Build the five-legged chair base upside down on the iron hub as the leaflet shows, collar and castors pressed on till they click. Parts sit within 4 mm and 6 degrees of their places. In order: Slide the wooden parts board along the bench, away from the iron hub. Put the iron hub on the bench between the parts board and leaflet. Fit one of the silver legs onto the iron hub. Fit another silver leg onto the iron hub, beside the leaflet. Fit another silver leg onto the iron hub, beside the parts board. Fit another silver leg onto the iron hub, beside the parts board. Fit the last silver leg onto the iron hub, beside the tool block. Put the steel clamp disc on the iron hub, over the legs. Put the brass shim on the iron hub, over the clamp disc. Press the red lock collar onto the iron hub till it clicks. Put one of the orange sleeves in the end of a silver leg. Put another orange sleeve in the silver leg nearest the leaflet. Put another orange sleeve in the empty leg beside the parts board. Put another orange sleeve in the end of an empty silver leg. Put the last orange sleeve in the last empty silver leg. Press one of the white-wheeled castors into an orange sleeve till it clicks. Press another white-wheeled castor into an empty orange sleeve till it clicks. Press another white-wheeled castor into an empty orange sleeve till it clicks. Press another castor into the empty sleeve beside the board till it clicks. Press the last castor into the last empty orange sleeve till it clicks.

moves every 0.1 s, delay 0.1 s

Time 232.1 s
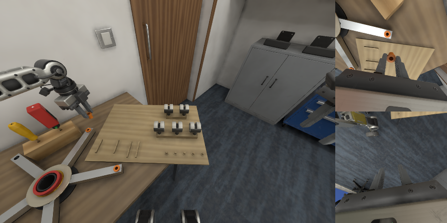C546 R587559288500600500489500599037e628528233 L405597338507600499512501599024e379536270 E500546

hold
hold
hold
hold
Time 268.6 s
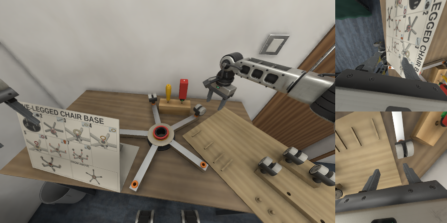C546 R563598354499600500447500585064e598539291 L407558288501600499540500592062e368527232 E500546

R554504475499501501500
R554504475499501501500
R555505475499500501500
R555505475499500501500
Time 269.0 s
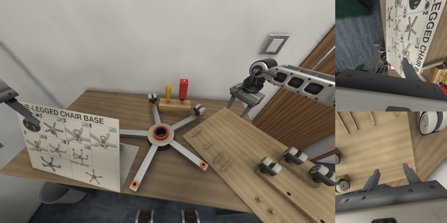C546 R587600343497600499447500585064e613538276 L407558288501600499540500592062e368527232 E500546

R554504475
R554504475
R555504475499501501500
R555505475
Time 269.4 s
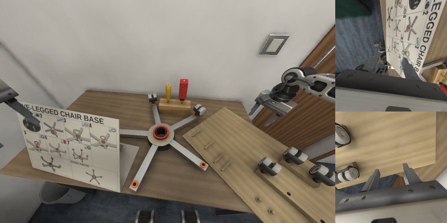C546 R610602332496600498448500585064e621537262 L407558288501600499540500592062e368527232 E500546

R553505476
R550504477499500500500
R541503481
R531502486
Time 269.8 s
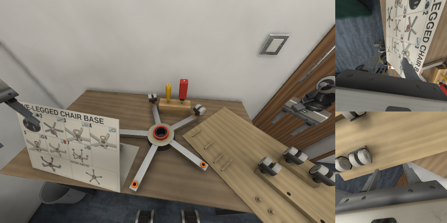C546 R631603323495600497448500585064e624536254 L407558288501600499540500592062e368527232 E500546

R520502491
R513501494
hold
hold
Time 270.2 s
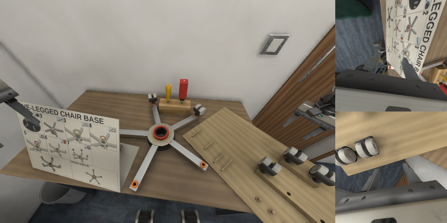C546 R637604320495600497448500585064e625535252 L407558288501600499540500592062e368527232 E500546

R500500500
R500500500500500501500
hold
hold
B499500500
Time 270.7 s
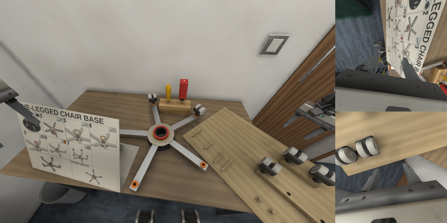C546 R637604320494600497448500585064e625535252 L407558288501600499540500592062e368527232 E500546

B491500503
B477500508
B461500514
B450499518
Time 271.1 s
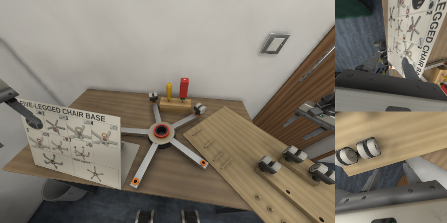C546 R637604319494600496448500585064e625535250 L407558288501600499540501592062e367527228 E500546

B445499520
B447499519
B455499516
B468499512
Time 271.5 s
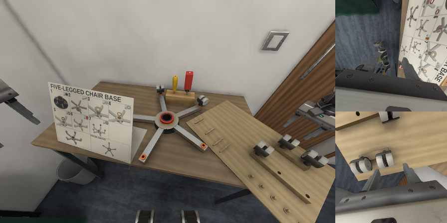C545 R637604320494600497448500585064e625536251 L407558288501600499540500592062e368527230 E500546

B484500506
hold
hold
hold
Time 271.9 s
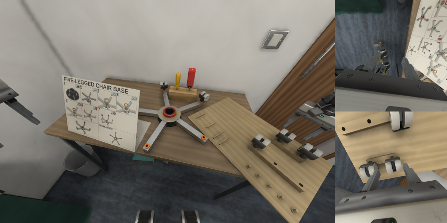C546 R637604320494600497448500585064e625535252 L407558288501600499540500592062e368527232 E500546

hold
hold
hold
R501512502
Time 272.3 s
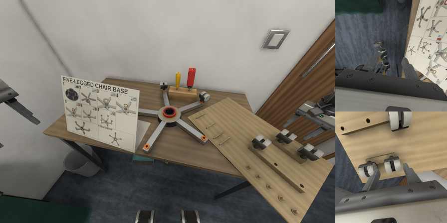C546 R637604320494600497448500585064e625535252 L407558288501600499540500592062e368527232 E500546

R502523504
R501529503
R500528501
R500523500
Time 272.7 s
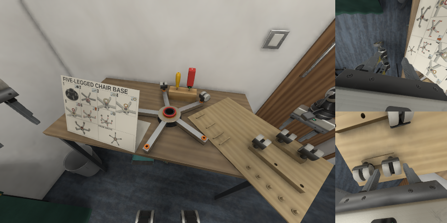C546 R638613321494600497448500585064e623539256 L407558288501600499540500592062e368527232 E500546

R500516500500500499500
R500508500
hold
hold
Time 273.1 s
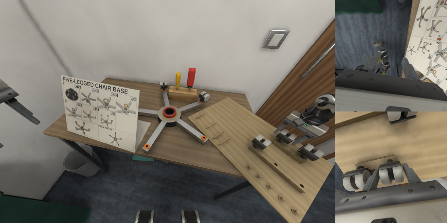C546 R638619321495600497448500585064e623541257 L407558288501600499540500592062e368527232 E500546

hold
R500500500500500500460
R500500500500500500460
R500500500500500500460
R500500500500500500490
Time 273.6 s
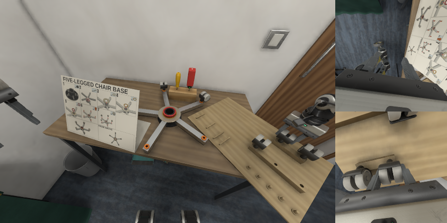C546 R638619321495600497448500585049e623541257 L407558288501600499540500592062e368527232 E500546

R500498500500500500490
R500487500501500500490
R498475501501501500500
R486468506501506499500
R471467513501511498500
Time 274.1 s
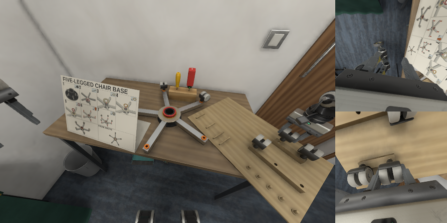C546 R637612321495600498450499586049e624538254 L407558288501600499540500592062e368527232 E500546

R458476519501517497500
R450488521501521497500
R446496522501522496500
R446498521501523496500
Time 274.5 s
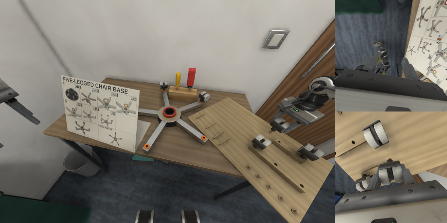C546 R618604329500600500474500596049e622538259 L407558288501600499540500592062e368527232 E500546

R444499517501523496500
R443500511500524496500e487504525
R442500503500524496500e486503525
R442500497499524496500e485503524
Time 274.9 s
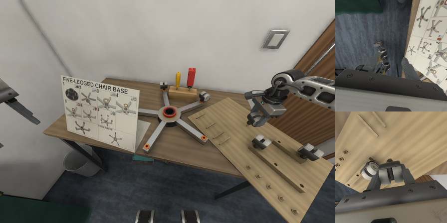C546 R594604335507600500508500600049e617540270 L407558288501600499540500592062e368527232 E500546

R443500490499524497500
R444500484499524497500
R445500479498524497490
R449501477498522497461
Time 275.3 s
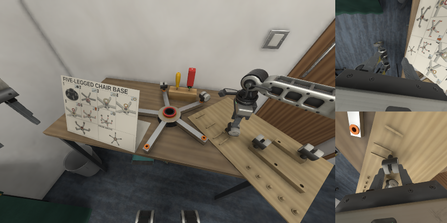C546 R570603330511599495542499591039e610542280 L407558288501600499540500592062e368527232 E500546

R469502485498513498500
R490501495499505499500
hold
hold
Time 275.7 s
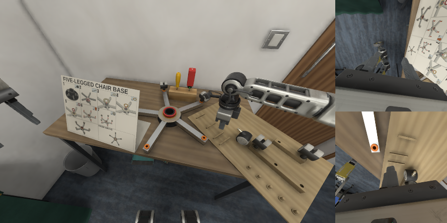C546 R559604325513599491556500583000e606544283 L407558288501600499540500592062e368527232 E500546

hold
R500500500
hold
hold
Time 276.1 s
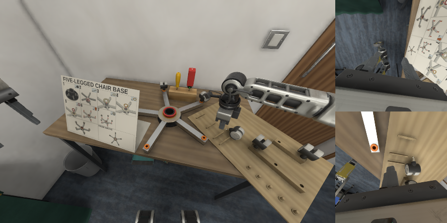C546 R559604325513599491556500583000e606544283 L407558288501600499540500592062e368527232 E500546

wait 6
R508500498501495501540
R517500496501488502540
R529500493501479503540
R539500491502472505530
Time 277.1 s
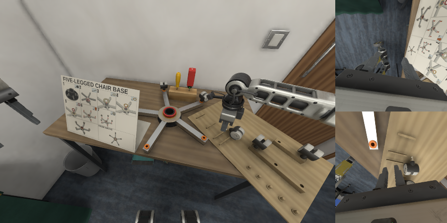C546 R564604324512599494545500589043e612543277 L407558288501600499540500592062e368527232 E500546

R546501489502467506500
R550501488501464507500
R551500487500462507500
R550500487499463507500
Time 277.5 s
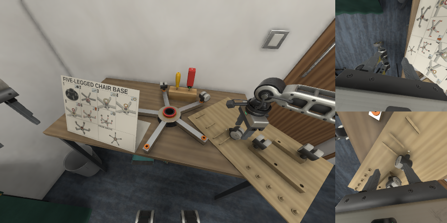C546 R584604319504600500497500600064e623538258 L407558288501600499540500592062e368527232 E500546

R544500488498468506500
R536500490498473504500
R525500493499481503500
R515500496499488502500
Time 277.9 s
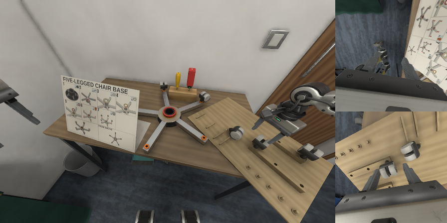C546 R601604314496600498454500589064e626535248 L407558288501600499540500592062e368527232 E500546

R507500498
hold
hold
hold
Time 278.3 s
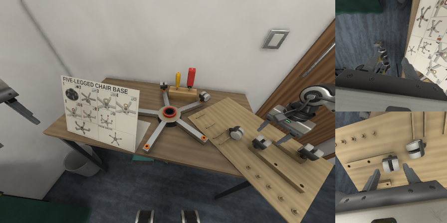C546 R604604313495600497448500586064e626534247 L407558288501600499540500592062e368527232 E500546

hold
R500512500500499500500
R501523500500498500500
R502529500
R501527500
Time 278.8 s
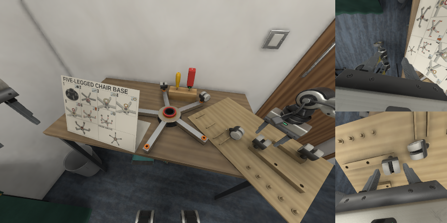C546 R604610313495600497447500585064e626536249 L407558288501600499540500592062e368527232 E500546

R500522500
R500516500
R500509500
hold
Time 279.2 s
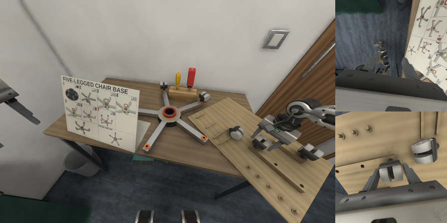C546 R604619313495600497447500585064e625538250 L407558288501600499540500592062e368527232 E500546

hold
hold
R500499500500500499460
R500500500500500500460
R500500500500500500460
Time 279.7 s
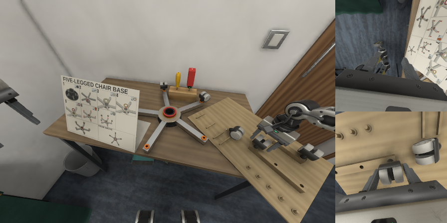C546 R605619313496600497447500585049e625538250 L407558288501600499540500592062e368527232 E500546

R500500500499500500490
R500494500500500500490
R500482500500500500490
R492470500500504499500
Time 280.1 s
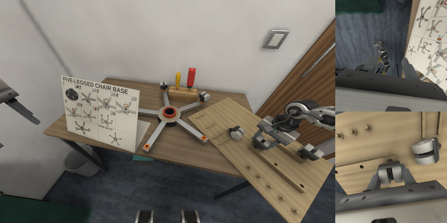C546 R605618313495600497447500585049e625537249 L407558288501600499540500592062e368527232 E500546

R478466499500512498500
R463471499501520498500
R452482498501527498500
R445492498501531497500e494504522
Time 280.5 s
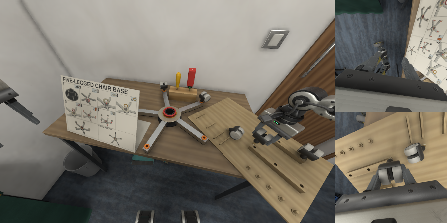C546 R593605313498600499466500594049e625536251 L407558288501600499540500592062e368527232 E500546

R443498498500533497500e489506532
R443499498500533497500
R443500497500533497500
R442500497500533498500
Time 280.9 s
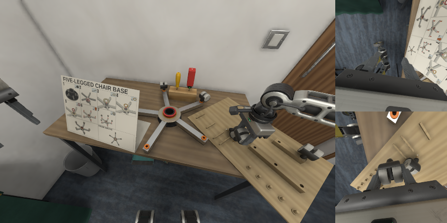C546 R569604312502600499514501599049e619540266 L407558288501600499540500592062e368527232 E500546

R442500497499533498500
R442500497499533498500
R443500497499533498500
R443500496498533498500
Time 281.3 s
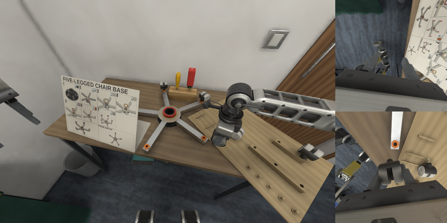C546 R544604311505600496558500581049e604547284 L407558288501600499540500592062e368527232 E500546

R442500496497533498500
R441500496498533498500e450510530
R442500497498533498500
R442499497498533499500
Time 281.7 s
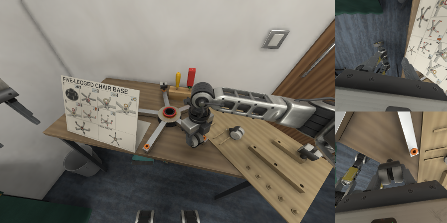C546 R519604309505599490590500544049e583553297 L407558288501600499540500592062e368527232 E500546

R441500496497533500500
R441500496497533500500
R441501496497533500500
R443502497498531501500
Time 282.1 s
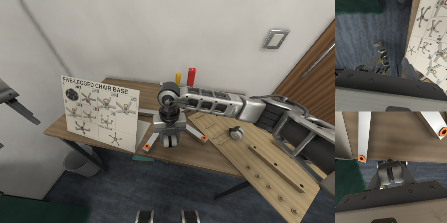C546 R493604307500599484600499497049e561557302 L407558288501600499540500592062e368527232 E500546

R446504498498529501500
R458508498499524501500
R474512499499515501500
R488511500500507501500
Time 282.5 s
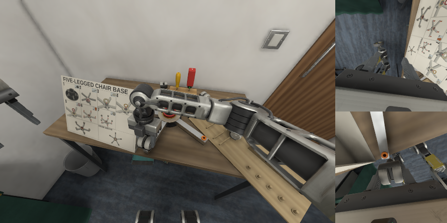C546 R473607306493598483591499459049e546560300 L407558288501600499540500592062e368527232 E500546

R496505501500503501500
hold
hold
hold
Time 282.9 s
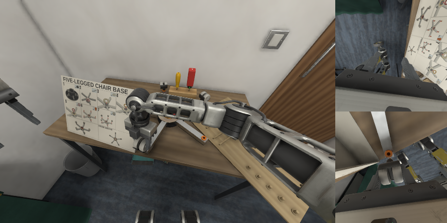C546 R471609306492598482589500455049e546560300 L407558288501600499540500592062e368527232 E500546

hold
R502504504500500502500
R503507508500500503500
R503506508
R502503505500501501500
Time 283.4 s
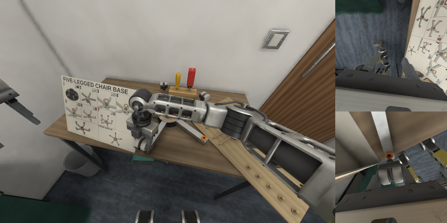C546 R472611308489598482590502456049e547561300 L407558288501600499540500592062e368527232 E500546

R502503503
R502503504
R501503502
R501504502501500499500
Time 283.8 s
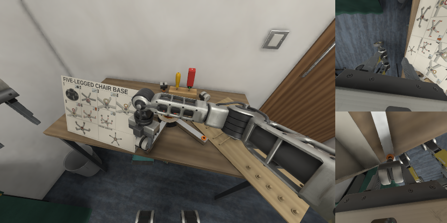C546 R472611310488598482589503455049e548561300 L407558288501600499540500592062e368527232 E500546

R500503499505499498500
R498503496509499496500
R497504495511500494500
R498505496511500494500
